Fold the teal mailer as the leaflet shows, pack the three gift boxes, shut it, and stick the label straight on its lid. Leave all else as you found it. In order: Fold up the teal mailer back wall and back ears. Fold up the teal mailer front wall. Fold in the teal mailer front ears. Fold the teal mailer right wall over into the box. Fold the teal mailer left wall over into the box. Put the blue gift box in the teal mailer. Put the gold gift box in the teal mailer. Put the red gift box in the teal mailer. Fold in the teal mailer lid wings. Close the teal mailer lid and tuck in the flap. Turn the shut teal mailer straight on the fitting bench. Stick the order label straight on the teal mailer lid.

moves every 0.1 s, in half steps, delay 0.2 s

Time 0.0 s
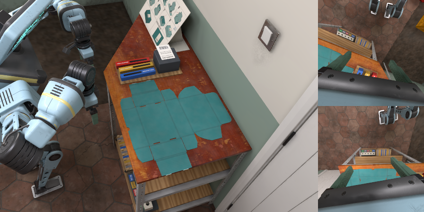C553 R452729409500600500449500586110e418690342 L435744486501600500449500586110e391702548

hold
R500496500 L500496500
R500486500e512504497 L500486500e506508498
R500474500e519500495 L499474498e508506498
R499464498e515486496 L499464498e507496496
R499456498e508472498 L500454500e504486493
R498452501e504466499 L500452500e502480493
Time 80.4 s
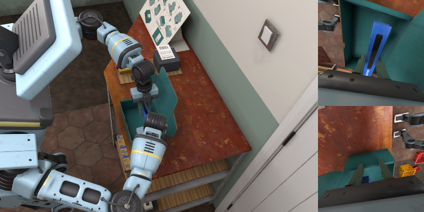C553 R512764400492596525406501466044e492720314 L507756431509597476594500533029e445692494

L499526504500502500500
L496548505
L498564506500502500500
L499568502e502532494
L500564500
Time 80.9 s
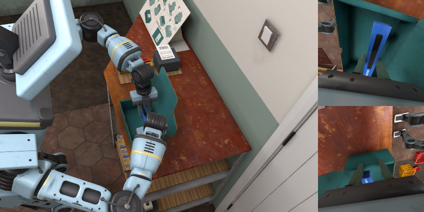C553 R512764400492596525406501466044e492720314 L507765432508597476595500532029e445697494

L500556500
L500542500
L500528500500500500509
L500514500
hold
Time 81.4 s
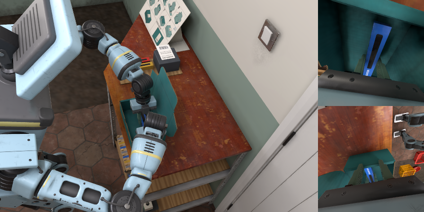C553 R512764400492596525406501466044e492720314 L507778432508597476595500532029e446704493

hold
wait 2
L502476501
L499448504
L481430517500494500500e484452533
L462428531500486500500e470444551
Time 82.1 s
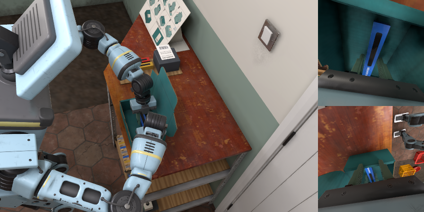C553 R512764400492596525406501466044e492720314 L507773432509597476595500532038e445701494

L446430547500478500500e452448566
L439442555499472502503e443454567
L447458562499464502500
L458474566499456502500
L471488566499452502500
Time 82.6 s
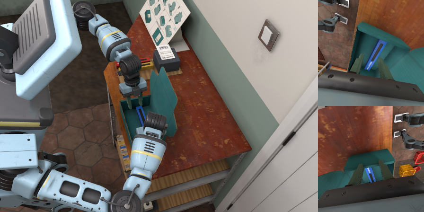C553 R512764400492596525406501466044e492720314 L493756444514597478585500553041e432688510

L478494564500450500500
L480496563502452501500
L480498563502452501500e456490529
L483502568500452500500e452492530
L483502574500450500500e450498529
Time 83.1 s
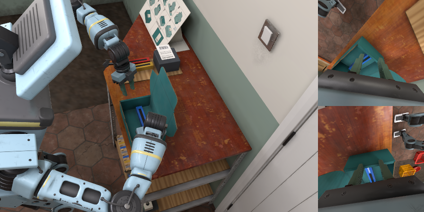C553 R512764400492596525406501466044e492720314 L487754460522597485557500582041e421686519

L484506583499450502500e454502524
L486512588501452503500e451508525
L491514599502452501500e452508522
L491520607502452501500e453512520
L493520607500452500500e456510517
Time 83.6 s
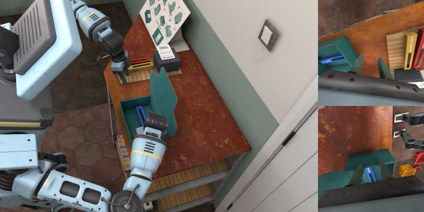C553 R512764400492596525406501466044e493720314 L482756485526597498509500600041e405687528

L491522607500452500500e464510513
Re500498500 L493518595502458501500
L494516578502466501500
L497508546500480500500
hold
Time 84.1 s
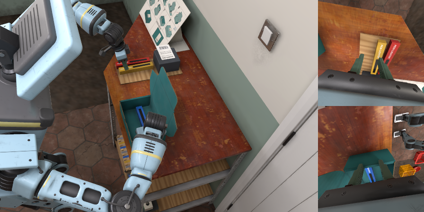C553 R512764400492596525406501466044e493719314 L480761512525597508469500595041e396689531

hold
hold
hold
L507520504
L511538510503500499497
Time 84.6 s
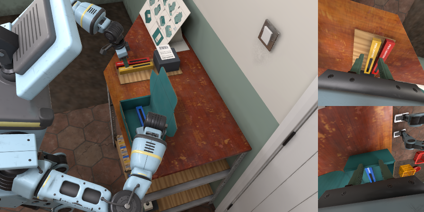C553 R512764400492596525406501466044e493719314 L480761513524597508466500594041e395689531

L510548514
L511542512
L508526507
hold
hold
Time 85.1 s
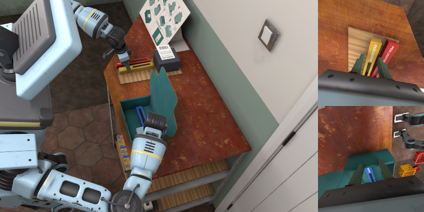C553 R512764400492596525406501466044e493719314 L482771516524597509466499594038e398693531

L500500500
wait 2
L502512501
L504522501
L512526502
L521524505
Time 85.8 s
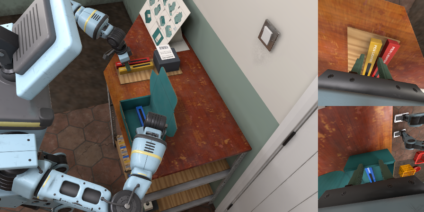C553 R512764400492596525406501466044e493719314 L482772516525596509466499594038e399694530

L528516510
L534512512
L534508512
L528506510
L517502506
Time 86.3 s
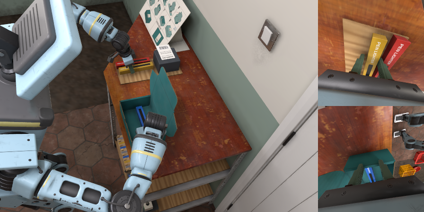C553 R512764400492596525406501466044e493719314 L489777518525596509466500594038e406697528

hold
hold
L500500500500500500497
hold
L502502501500500500497
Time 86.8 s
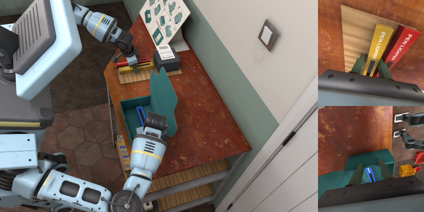C553 R512764400492596525406501466044e493719314 L492777519525596509466500594038e408697527

hold
L500500500500500500497
L500500500
L502500501500500500497
hold
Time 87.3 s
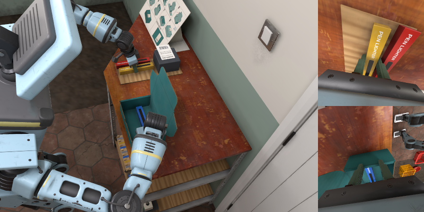C553 R512764400492596525406501466044e493719314 L492778519525596509466500594030e408697527

hold
L500500500500500500497
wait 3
L502472501e497482501
L502442501500502500500e492468504
L500418494500504500500
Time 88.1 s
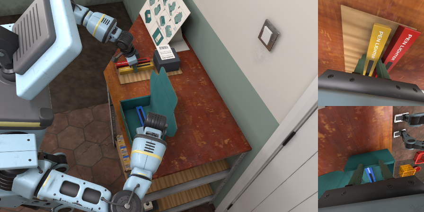C553 R512764400492596525406501466044e493719314 L492775519525596509466500594029e407696527

L494418481499510502500
L482432454499524502500
L467460423499538502500
L466480408500546500500
L472488404500548500500e496488501
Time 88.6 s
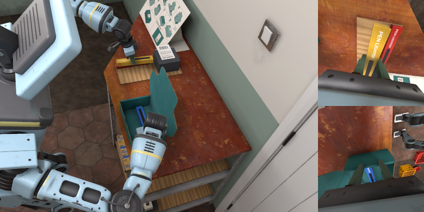C553 R512764400492596525406501466044e493719314 L489758512525597506479499598029e403689529

L482494405497548501500e513486494
L493496409497548501500
L501498411500548500500
L507498412500548500500
L511496413497548501500
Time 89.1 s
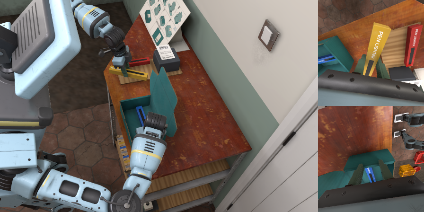C553 R512764400492596525406501466044e492719314 L483755484525597494529499596029e406686527

L515496414497548501500e554496472
L516498410500548500500e560494466
L517500408500548500500e562500462
L523500402498548499500e567502453
L528504400498548499500e573504443
